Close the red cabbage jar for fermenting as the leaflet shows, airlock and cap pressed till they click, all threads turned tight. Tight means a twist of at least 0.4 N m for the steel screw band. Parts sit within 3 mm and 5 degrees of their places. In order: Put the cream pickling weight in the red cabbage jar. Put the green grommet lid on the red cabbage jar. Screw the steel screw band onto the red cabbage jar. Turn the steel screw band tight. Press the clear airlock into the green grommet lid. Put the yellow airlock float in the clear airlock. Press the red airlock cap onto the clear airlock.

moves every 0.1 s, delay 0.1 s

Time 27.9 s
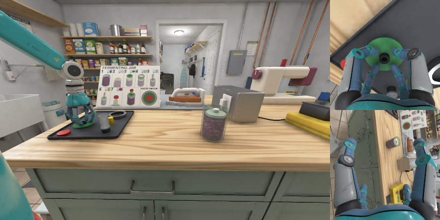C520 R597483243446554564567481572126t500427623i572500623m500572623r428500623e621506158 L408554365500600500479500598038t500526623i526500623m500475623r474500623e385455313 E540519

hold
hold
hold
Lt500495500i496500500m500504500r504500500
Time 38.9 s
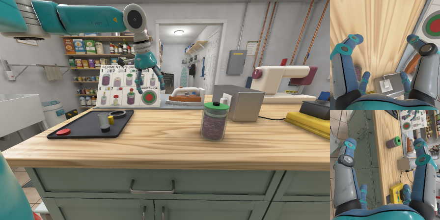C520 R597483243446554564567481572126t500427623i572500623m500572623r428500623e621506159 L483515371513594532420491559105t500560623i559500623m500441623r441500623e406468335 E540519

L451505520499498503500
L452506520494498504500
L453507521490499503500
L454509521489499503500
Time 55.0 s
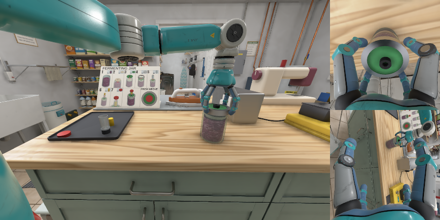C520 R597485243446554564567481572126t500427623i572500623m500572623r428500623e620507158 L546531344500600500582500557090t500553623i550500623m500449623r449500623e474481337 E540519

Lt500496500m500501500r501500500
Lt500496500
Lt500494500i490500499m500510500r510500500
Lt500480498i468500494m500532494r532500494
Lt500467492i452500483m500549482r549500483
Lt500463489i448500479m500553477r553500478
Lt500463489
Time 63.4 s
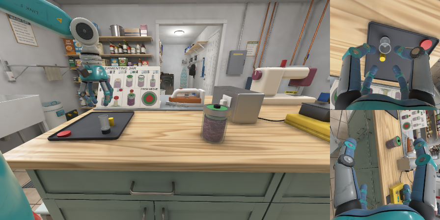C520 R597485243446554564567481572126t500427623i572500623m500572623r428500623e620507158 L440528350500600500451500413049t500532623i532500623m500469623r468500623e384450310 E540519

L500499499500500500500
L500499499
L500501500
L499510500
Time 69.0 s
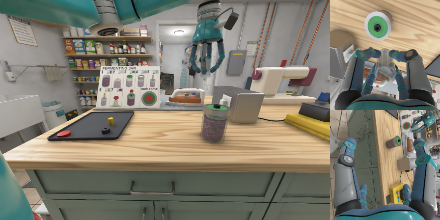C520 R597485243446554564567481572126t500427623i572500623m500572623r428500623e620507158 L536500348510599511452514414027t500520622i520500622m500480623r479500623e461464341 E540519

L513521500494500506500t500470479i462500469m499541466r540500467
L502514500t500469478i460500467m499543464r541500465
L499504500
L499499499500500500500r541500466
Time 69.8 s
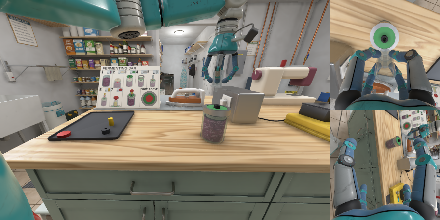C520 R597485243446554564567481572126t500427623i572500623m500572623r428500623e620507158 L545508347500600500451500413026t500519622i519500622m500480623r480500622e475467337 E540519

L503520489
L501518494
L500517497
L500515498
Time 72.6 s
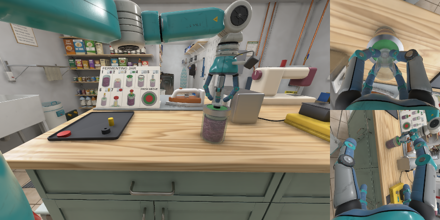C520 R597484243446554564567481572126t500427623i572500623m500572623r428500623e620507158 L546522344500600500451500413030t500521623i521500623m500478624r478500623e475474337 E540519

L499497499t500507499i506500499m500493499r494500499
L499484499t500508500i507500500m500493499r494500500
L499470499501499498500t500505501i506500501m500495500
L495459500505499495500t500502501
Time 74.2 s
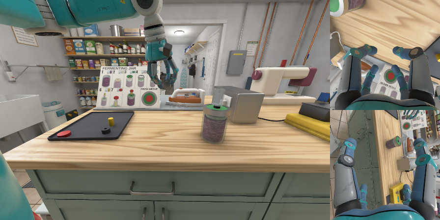C520 R597485243446554564567481572126t500427623i572500623m500572623r428500623e620507158 L496510354517594528459533415045t500529623i529500623m500470623r471500623e415465338 E540519

L450512510501498503500
L451512510500498504500
L450512511499498504500
L450513511495498504500
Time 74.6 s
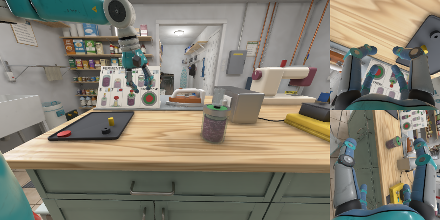C520 R597485243446554564567481572126t500427623i572500623m500572623r428500623e620507158 L475515358512595529460532414045t500529623i529500623m500470623r471500623e398460328 E540519

L450514511491498504500
L451515511490498503500
L453518511490499503500
L457524510489499503500
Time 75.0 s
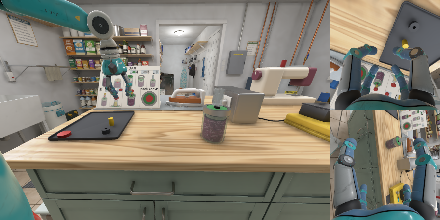C520 R597485243446554564567481572126t500427623i572500623m500572623r428500623e620507158 L453522363506598519461520410045t500529623i529500623m500470623r471500623e389455318 E540519

L463530509488498503500
L477530505490498503500
L490526502493499503500
L497515500496500502500
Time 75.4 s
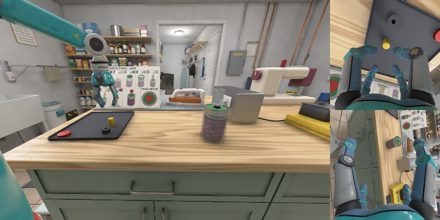C520 R597484243446554564567481572126t500427623i572500623m500572623r428500623e620507158 L438534366502600503463504407045t500529623i529500623m500470623r471500623e388456318 E540519

hold
hold
hold
L501509501i499500500m500501500r501500500
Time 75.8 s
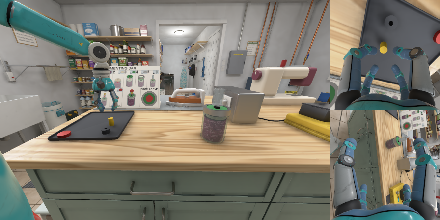C520 R597485243446554564567481572126t500427623i572500623m500572623r428500623e620507158 L437538366500600499463500407045t500529623i529500623m500470623r471500623e389459320 E540519

L502519502
L501523501
L500521500
L500517499
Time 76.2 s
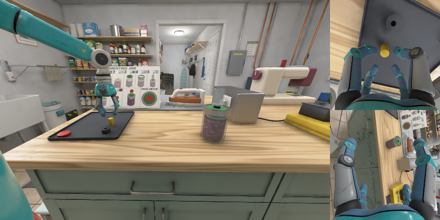C520 R597485243446554564567481572126t500427623i572500623m500572623r428500623e620507158 L438545367500600500463500407045t500529623i528500623m500471623r471500623e390462322 E540519

L500512499
L500506499e502501502
L499501500e502498501
hold
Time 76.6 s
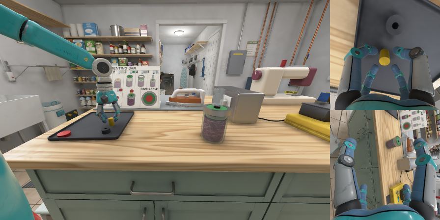C520 R597485243446554564567481572126t500427623i572500623m500572623r428500623e620507158 L438551367500600499463499407045t500529623i528500623m500471623r472500623e391464323 E540519

hold
Lt500496500i496500500m500504500r504500500
L500499499t500495500m500505500
Li495500500m500505500r504500500
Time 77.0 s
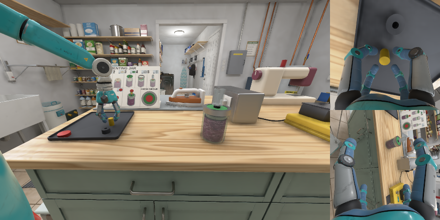C520 R597484243446554564567481572126t500427623i572500623m500572623r428500623e620507158 L438551367500600500463500407042t500528623i527500623m500472623r473500623e391463323 E540519

Lt500495500i495500500m500505500r504500500
Lt500495500i495500500m500505500r504500500
Lt500495500i495500500m500505500r504500500
Lt500495500i495500500m500505500r504500500
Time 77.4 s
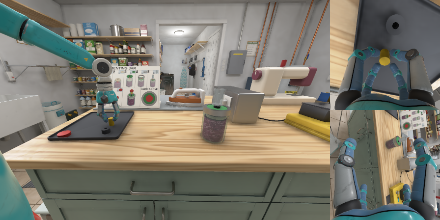C520 R597484243446554564567481572126t500427623i572500623m500572623r428500623e620507158 L438551367500600500463500407030t500521623i522500623m500478623r477500623e391463323 E540519

Lt500495500i495500500m500505500r504500500
Lt500495500i495500500m500505500r505500500
Lt500495500i495500500m500505500r505500500
Lt500497500i495500500m500503500r505500500
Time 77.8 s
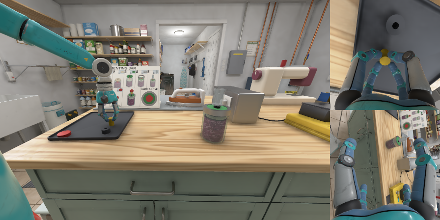C520 R597484243446554564567481572126t500427623i572500623m500572623r428500623e620507158 L438551367500600500463500407020t500516623i516500623m500483624r482500623e391463323 E540519

Lt500499500i499500500m500502499r501500500
Lt500496498i494500497m500508496r505500497
Lt500492496i489500494m500513494r510500495
Lt500490494i486500492m500515492r513500493
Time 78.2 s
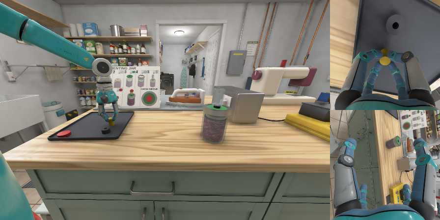C520 R597484243446554564567481572126t500427623i572500623m500572623r428500623e620507158 L438551367500600500463500407018t500515624i515500623m500484623r483500623e391463323 E540519

Li487500493m500514493
Lt500491495
hold
hold
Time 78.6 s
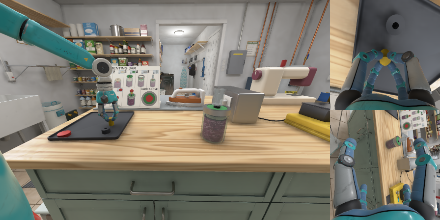C520 R597484243446554564567481572126t500427623i572500623m500572623r428500623e620507158 L438551367500600500463500407017t500515623i514500623m500484623r484500622e391463323 E540519

L500483500501500500500
L500467500502500499500
L503455499506500498500
L508451497509500497500
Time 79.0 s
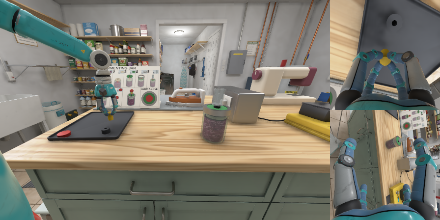C520 R597484243446554564567481572126t500427623i572500623m500572623r428500623e620507158 L438542367501600502463502407017t500515623i514500623m500484623r484500622e390460321 E540519

L521454495510500497500
L534462492510500497500
L543469491509500497500
L546473490509500497500
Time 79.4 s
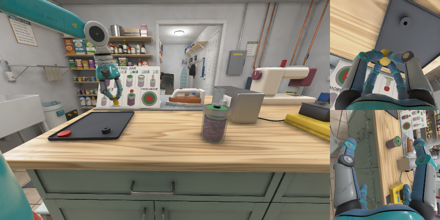C520 R597484243446554564567481572126t500427623i572500623m500572623r428500623e620507158 L449524365505598517463518409017t500515623i514500623m500484623r484500622e388454316 E540519

L547475489510500497500
L547475489509500497500
L547476490505500496500
L548477490501501496500e531508525
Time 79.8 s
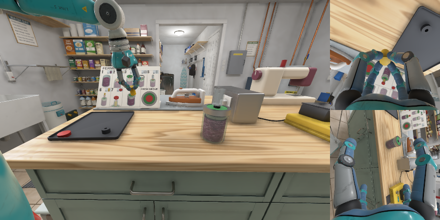C520 R597484243446554564567481572126t500427623i572500623m500572623r428500623e620507158 L470513361509595530464531412017t500515623i514500623m500484623r484500622e394458324 E540519

L548478490499501496500
L549477490499501496500
L548478490499500496500
L548478490499500496500
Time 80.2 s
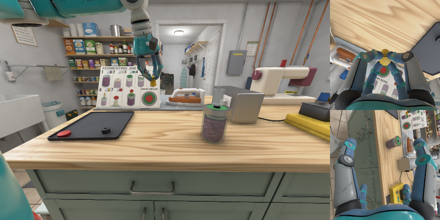C520 R597484243446554564567481572126t500427623i572500623m500572623r428500623e620507158 L491504357515595529465532412017t500515623i514500623m500484623r484500622e409461335 E540519

L548479490499501496500
L549479489499501496500
L549480489496501499500
L549480490494500503500
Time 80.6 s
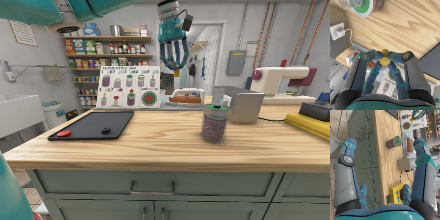C520 R597484243446554564567481572126t500427623i572500623m500572623r428500623e620507158 L512495352521594526466532411017t500515623i514500623m500484623r484500622e429462341 E540519

L551481490492500506500
L552484490491500508500
L550493490490500509500
L543503491490500509500
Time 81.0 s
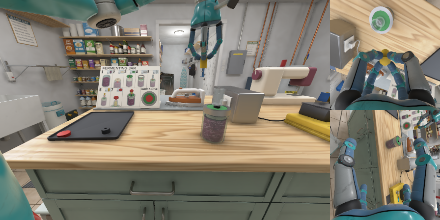C520 R597484243446554564567481572126t500427623i572500623m500572623r428500623e620507158 L534489348511599513464516408017t500515623i514500623m500484623r484500622e457459341 E540519

L528514494491500508500e540498485
L512519498493500506500e520498491
L502512500
L499504500499500500500
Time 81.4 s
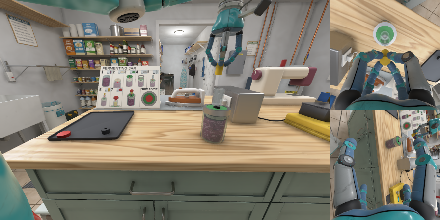C520 R597484243446554564567481572126t500427623i572500623m500572623r428500623e620507158 L545495346500600500463500407017t500515623i514500623m500484623r484500622e475458335 E540519

hold
Li487501494r511501495
L500500499
L502508494501500499500
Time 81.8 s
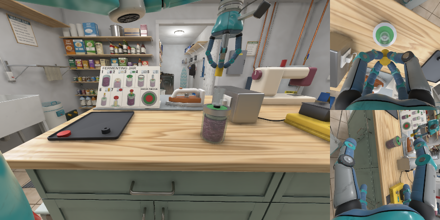C520 R597484243446554564567481572126t500427623i572500623m500572623r428500623e620507158 L545496346500600500463500407017t500515623i514500623m500484623r484500622e475458335 E540519

L504516489501500498500
L503520491i487501493r511501495
L501519496
L499517498
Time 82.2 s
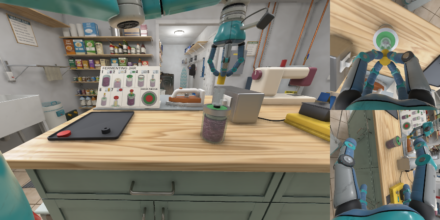C520 R597484243446554564567481572126t500427623i572500623m500572623r428500623e620507158 L546503343502600501463501407017t500515623i514500623m500484623r484500622e475461336 E540519

L499515499
L499514499
L499513499
L500507499
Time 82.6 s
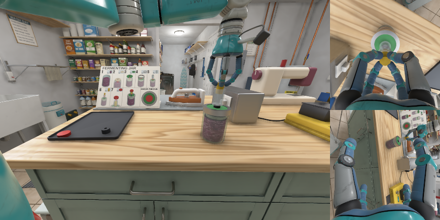C520 R597484243446554564567481572126t500427623i572500623m500572623r428500623e620507158 L546510343502600501463501407017t500515623i514500623m500484623r484500622e474465337 E540519

hold
Li487501493r511501495
Li487501493r511501495
L499498500499500500500i487501493r511501495
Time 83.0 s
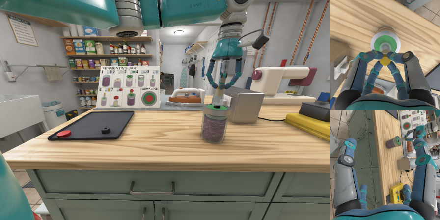C520 R597484243446554564567481572126t500427623i572500623m500572623r428500623e620507158 L546512343502600501463502407017t500515623i514500623m500485623r484500622e474466337 E540519

L498498501496500498500i487501493r511501495
L498498502494500496500i487501493r511501495
L498498502495500497500i487501493r511501495
Li487501493r511501495
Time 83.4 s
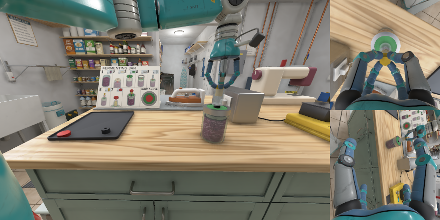C520 R597484243446554564567481572126t500427623i572500623m500572623r428500623e620507158 L546511344505600495463497407017t500515623i514500623m500484623r484500622e473467338 E540519

Li487501493r511502495
Li487502493r511502495
Lt500493497i490501495m500510495r509501496
Lt500498499i497500499m500503499r503500499
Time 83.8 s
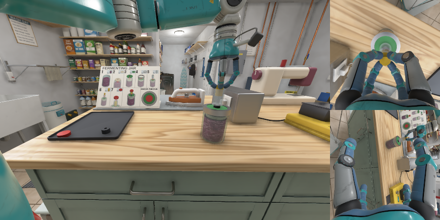C520 R597484243446554564567481572126t500427623i572500623m500572623r428500623e620507158 L546511344506600494463496407017t500515623i514500623m500484623r484500622e472467338 E540519

Lt500501500i501500500m500499500r499500500
Lt500502500i502500500m500498500r498500500
Lt500503500i503500500m500497500r497500500
Lt500504500i504500500m500496500r496500500
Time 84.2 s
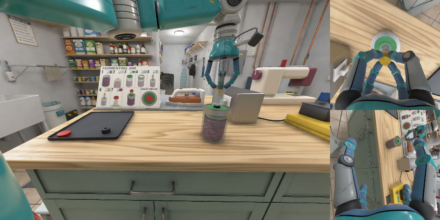C520 R597484243446554564567481572126t500427623i572500623m500572623r428500623e620507158 L546511344506600494463496407021t500517623i516500623m500483623r482500623e472467338 E540519

Lt500512500i513500500m500486500r488500500
Lt500516500i517500500m500483500r484500500
Lm500486500
hold
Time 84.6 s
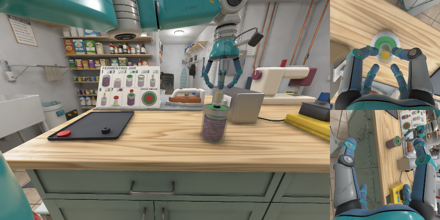C520 R597484243446554564567481572126t500427623i572500623m500572623r428500623e620507158 L546511344506600494463496407046t500530623i528500623m500471623r471500623e472467338 E540519

hold
hold
hold
hold
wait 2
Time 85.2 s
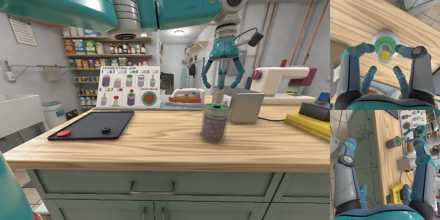C520 R597484243446554564567481572126t500427623i572500623m500572623r428500623e620507158 L546511344506600494463496407055t500534623i535500623m500465623r465500623e472467338 E540519

L499496499
L498485499502498499500
L494474499505496497500
L478476499508494495500
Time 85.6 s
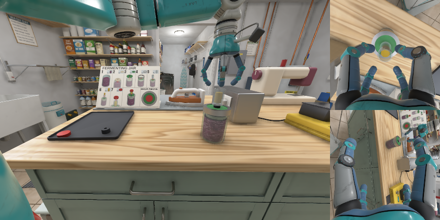C520 R597484243446554564567481572126t500427623i572500623m500572623r428500623e620507158 L546508344507600496465499407055t500534623i535500623m500465623r465500623e472466338 E540519

L459485499509493494500
L448496500508493495500
L445503500508494496500
L447506499508494495500
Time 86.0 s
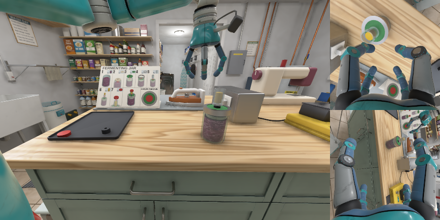C520 R597484243446554564567481572126t500427623i572500623m500572623r428500623e620507158 L529503344514598510475514404055t500534623i535500623m500465623r465500623e454462342 E540519

L447506500508493495500
L446507502507493496500
L446507503506493498500
L447507504503493500500
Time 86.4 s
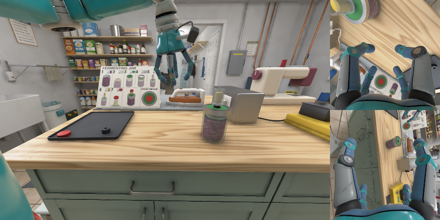C520 R597484243446554564567481572126t500427623i572500623m500572623r428500623e620507158 L506506345519595524486526405055t500534623i535500623m500465623r465500623e427462341 E540519

L448507506501493502500
L448508507500493503500
L448509507500493503500
L448509508500493503500
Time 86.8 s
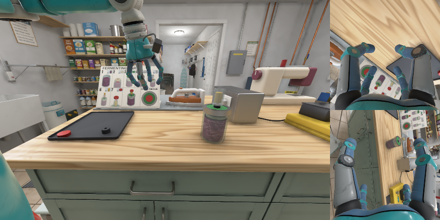C520 R597484243446554564567481572126t500427623i572500623m500572623r428500623e620507158 L483510348514595528495528404055t500534623i535500623m500465623r465500623e406459332 E540519

L448508508500493503500
L449509507500493503500
L449510505500492503500
L448510503500492503500
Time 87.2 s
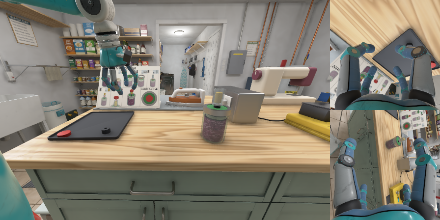C520 R597484243446554564567481572126t500427623i572500623m500572623r428500623e620507158 L461515351507595529504529404055t500534623i535500623m500465623r465500623e390454318 E540519

L448510502500493502500
L448511499497493501500e482486463
L448511497493494501500
L449512495491494500500
